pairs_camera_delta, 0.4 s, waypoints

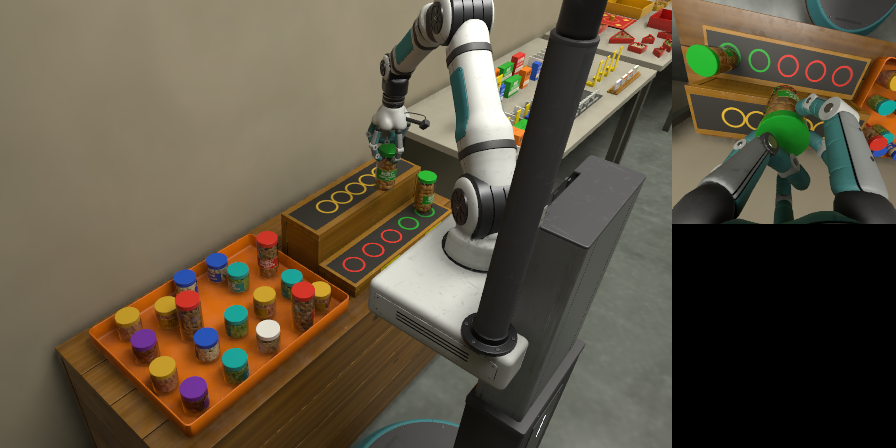R 146 -203 1626, -4 79 61, -100 2 -9, 48, tips 0 28 100, 35 -12 149, 21 27 147, -20 27 146, -33 -13 148. Base. Camera 1141, 4 -79 -61

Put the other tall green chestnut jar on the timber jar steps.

position x=+80 y=+42 z=+67 rotation rx=+1.5 ry=-22.6 rz=-17.6 grip=-15 thumb thumb_x=+0 thumb_y=+0 thumb_z=+1 index index_x=-19 index_y=+5 index_z=-7 middle middle_x=-4 middle_y=-6 middle_z=-2 ring ring_x=+4 ring_y=-4 ring_z=-2 little little_x=+18 little_y=+4 little_z=-7 | base forward=+0 left=+0 turn_left=+0.0
